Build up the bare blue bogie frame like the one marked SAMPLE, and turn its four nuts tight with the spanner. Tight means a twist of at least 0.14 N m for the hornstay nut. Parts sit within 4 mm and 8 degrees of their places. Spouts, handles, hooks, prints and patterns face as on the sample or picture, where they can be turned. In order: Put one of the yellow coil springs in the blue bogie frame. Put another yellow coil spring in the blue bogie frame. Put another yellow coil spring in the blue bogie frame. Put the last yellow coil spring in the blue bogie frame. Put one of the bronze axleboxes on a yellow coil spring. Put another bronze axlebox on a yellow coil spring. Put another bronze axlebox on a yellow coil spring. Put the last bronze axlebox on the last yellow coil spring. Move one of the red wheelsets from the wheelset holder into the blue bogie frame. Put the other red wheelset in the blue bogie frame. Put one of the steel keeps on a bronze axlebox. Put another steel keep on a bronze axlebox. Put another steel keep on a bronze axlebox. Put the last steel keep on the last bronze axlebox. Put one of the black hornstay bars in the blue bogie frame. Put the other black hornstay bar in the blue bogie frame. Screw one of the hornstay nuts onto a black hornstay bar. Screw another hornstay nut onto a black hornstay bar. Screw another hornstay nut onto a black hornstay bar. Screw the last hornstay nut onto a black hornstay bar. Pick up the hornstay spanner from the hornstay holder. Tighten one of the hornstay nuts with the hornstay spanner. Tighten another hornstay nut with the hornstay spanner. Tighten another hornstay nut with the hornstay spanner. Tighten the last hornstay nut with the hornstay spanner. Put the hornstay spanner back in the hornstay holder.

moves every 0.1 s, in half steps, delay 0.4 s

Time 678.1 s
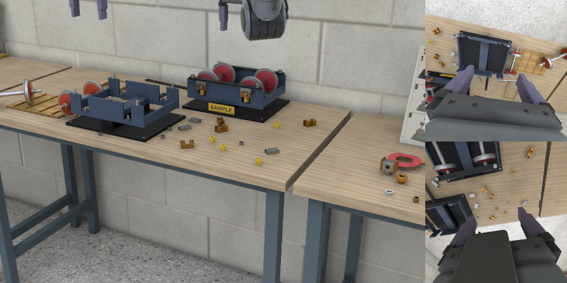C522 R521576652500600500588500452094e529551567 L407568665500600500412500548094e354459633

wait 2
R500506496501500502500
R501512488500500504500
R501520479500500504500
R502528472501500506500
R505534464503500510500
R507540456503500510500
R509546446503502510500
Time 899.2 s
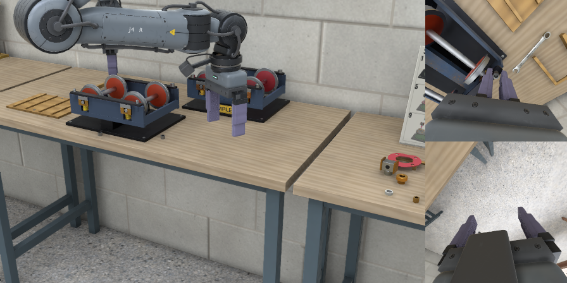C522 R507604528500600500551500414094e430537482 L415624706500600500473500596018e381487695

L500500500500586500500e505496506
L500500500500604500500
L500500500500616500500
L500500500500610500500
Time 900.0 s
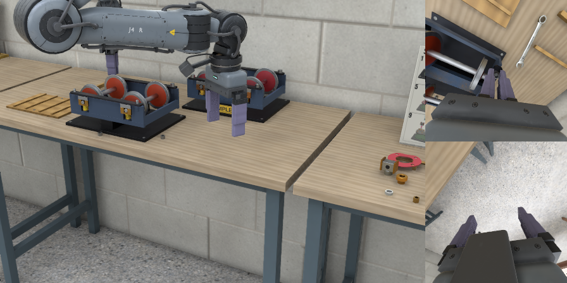C522 R507604528500600500551500414094e430537482 L415624705500600500539500592012e382487695

L501500502502608499500
L501500502502608499500
L501500502500608500500
L501500502500606500500
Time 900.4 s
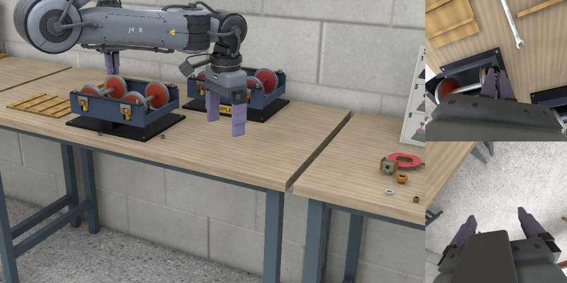C522 R507604528500600500551500414094e430537482 L415624705500600499594500535012e382487695

L502500504502606499500
L502500504501608497500
L502500504499606498500
L503500501500606500500
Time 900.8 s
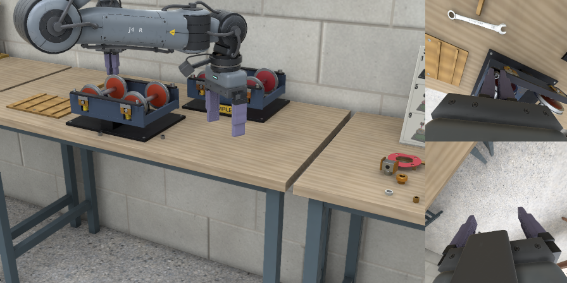C522 R507604528500600500551500414094e430537482 L415624705499600500590500456012e382487695

L503500501502608499500
L503500501501608497500
L503500501499606498500
L503500501500606500500
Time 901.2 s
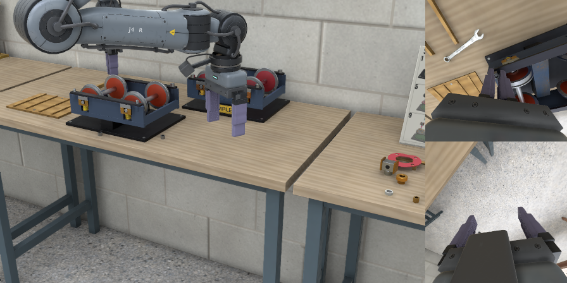C522 R507604528500600500551500414094e430537482 L415624705499600500530500405012e382487695

L503500501502600499506
L503500501500562500500
L503500501500522500500
hold
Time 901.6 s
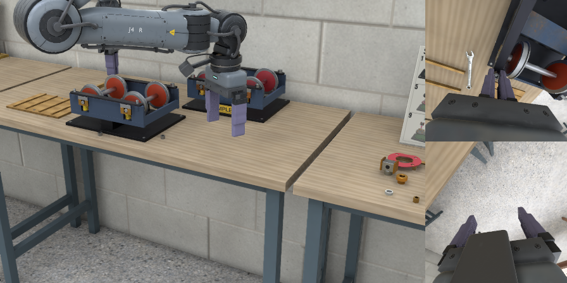C522 R507604528500600500551500414094e430537482 L415624706500600500451500413012e382487695

hold
hold
hold
L499500498500454500500
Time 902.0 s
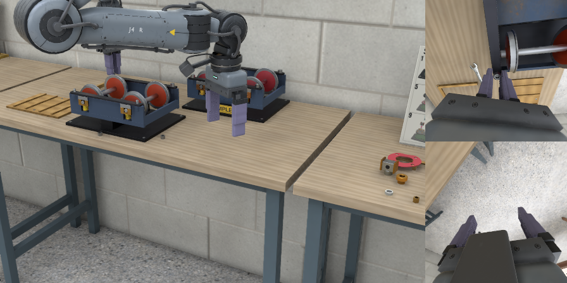C522 R507604528500600500551500414094e430537482 L415624706500600500429500430018e382487695

L499500498500406500500
L500500500500390500500
L500500500500390500500
L500500500500390500500
L500500500500390500500
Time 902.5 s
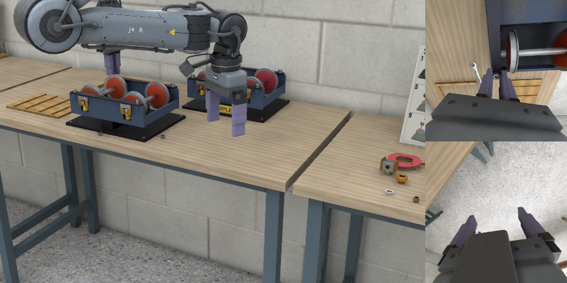C522 R507604528500600500551500414094e430537482 L415624706500600500448500415018e382487695

L498500501500390500500
L501500502500390500500
L500500500500390500500
L500500500500390500500
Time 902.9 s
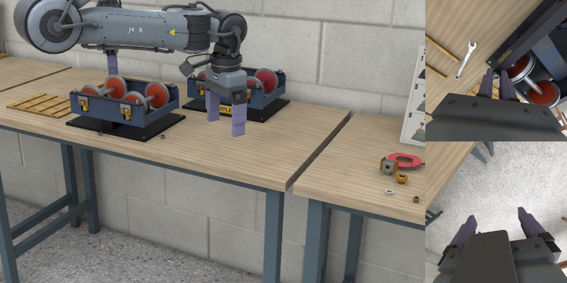C522 R507604528500600500551500414094e430537482 L415624706500600500528500404018e382487695

L500500500500390500500
L500500500500390500500
L500500500500390500500
L499500498501390502500
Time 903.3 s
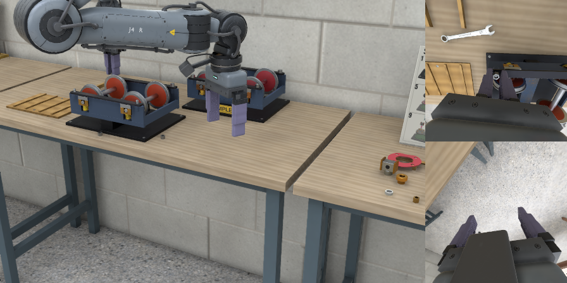C522 R507604528500600500551500414094e430537482 L415624706500600500590500457018e381487695

L500500500500390500500
L500500500500390500500
L498500501500390500500
L503500501500388500491
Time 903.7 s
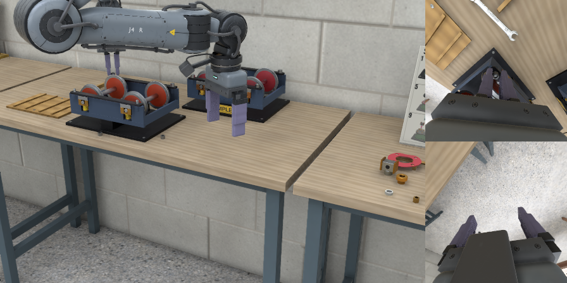C522 R507604528500600500551500414094e430537482 L415624706500600500593500538018e381487695

L500500500500390500500
L500500500500406500500
L500500500500482500500
L500500500500564500500
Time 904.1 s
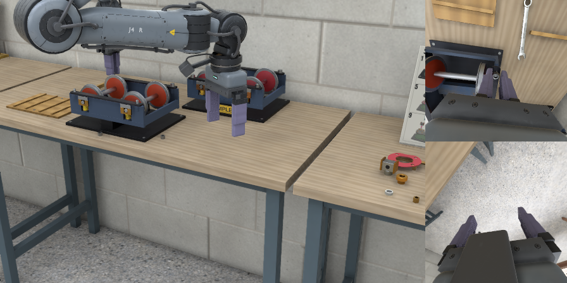C522 R507604528500600500551500414094e430537482 L415624706500600500534500594018e381488695

L501500502500604500500
L501500502500610500500
L501500502500610500500
L501500502500610500500
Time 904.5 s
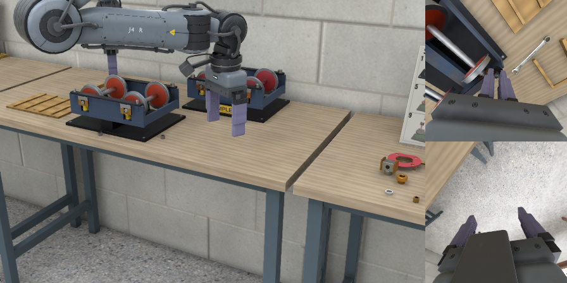C522 R507604528500600500551500414094e430537482 L415624705500600500499500600012e381488695

L501500502500610500500
L501500502500610500500
L501500502500610500500
L501500502500610500500
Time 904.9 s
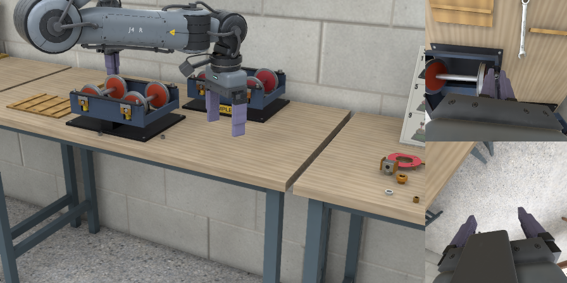C522 R507604528500600500551500414094e430537482 L415624705500600500573500569012e381488695

L501500502500612500500e504496504
L501500502499612498500
L501500502499612498500
L501500502502610499500
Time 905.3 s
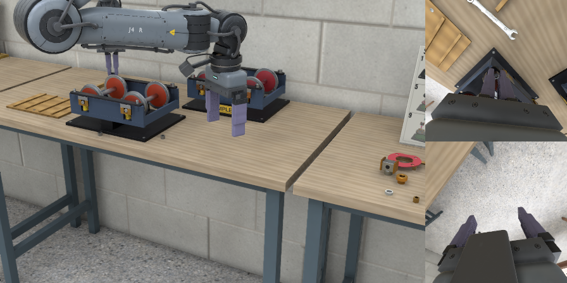C522 R507604528500600500551500414094e430537482 L415624705499600500600501492012e381488695

L501500502502610499500
L501500502500610500500
L503500501500612500500
L503500501500610500500
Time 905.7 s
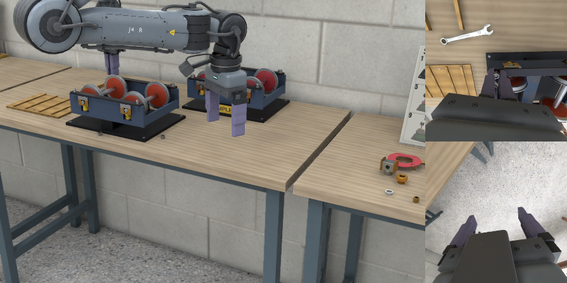C522 R507604528500600500551500414094e430537482 L415624705500600500561500420012e381487695

L503500501500610500500
L503500501499604498506
L503500501499564498500
L503500501500522500500
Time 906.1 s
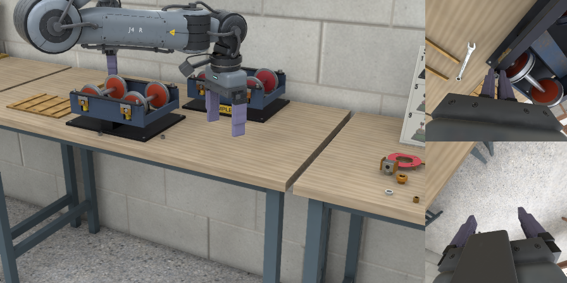C522 R507604528500600500551500414094e430537482 L415624706500600500481500402012e382487695

hold
L500500500
hold
hold
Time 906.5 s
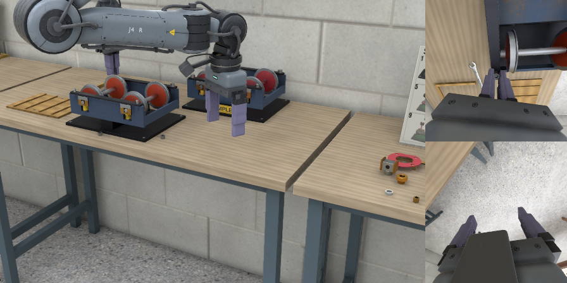C522 R507604528500600500551500414094e430537482 L415624706500600500429500429012e382487695

hold
L500500500500454500500
L500500500500408500500
L500500500500392500500
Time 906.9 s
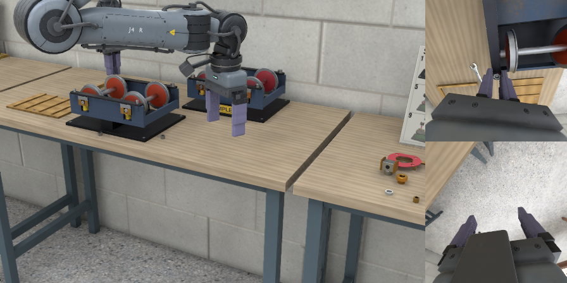C522 R507604528500600500551500414094e430537482 L415624706500600500429500430018e382487695

L499500498500390500500
L500500500500388500500
L500500500500388500500
L500500500500390500500
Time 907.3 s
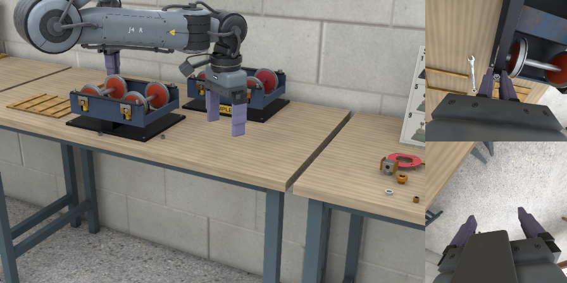C522 R507604528500600500551500414094e430537482 L415624706500600500476500403018e381488695

L500500500500390500500
L498500501500390500500
L500500500500390500500
L500500500500390500500
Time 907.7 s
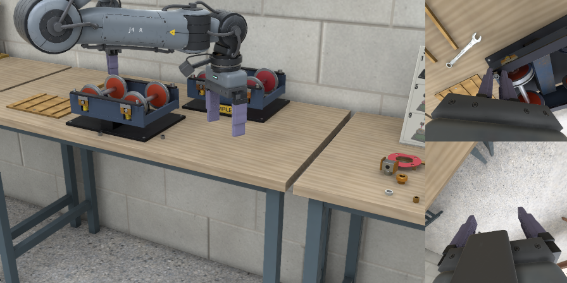C522 R507604528500600500551500414094e430537482 L415624706500600500556500417018e381488695

L499500498498390501500
L500498500498390501500
L500500500501390502500
L500500500501390502500
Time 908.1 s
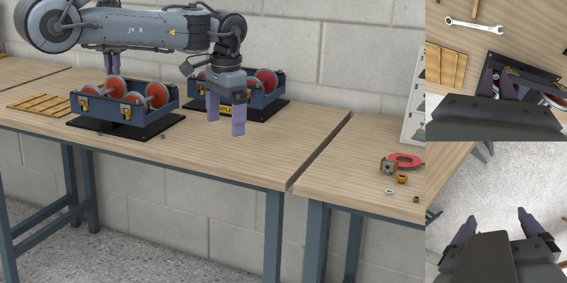C522 R507604528500600500551500414094e430537482 L415624706500600500599500487018e381488695

L502500499500390500500
L500500500500390500500
L500500500500388500491e504496504
L500500500500388500500
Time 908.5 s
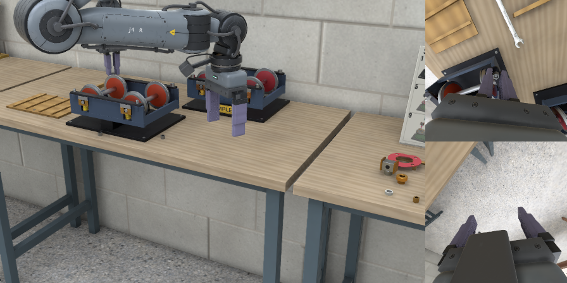C522 R507604528500600500551500414094e430537482 L415624705499600500576500565018e381488695

L504498503500402500500
L497500499500482500500
L498500501500566500500
L498500501500602500500
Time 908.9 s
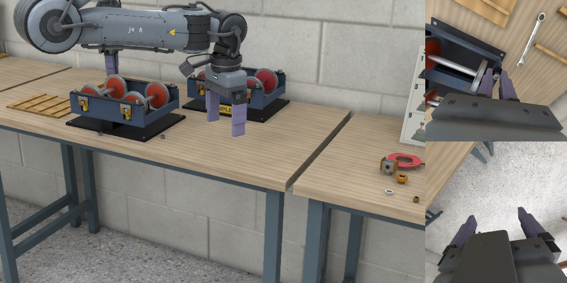C522 R507604528500600500551500414094e430537482 L415624705500600500494500600013e381487695

L498500501500610500500
L499500503500610500500
L499500503500610500500
L499500503502610499500
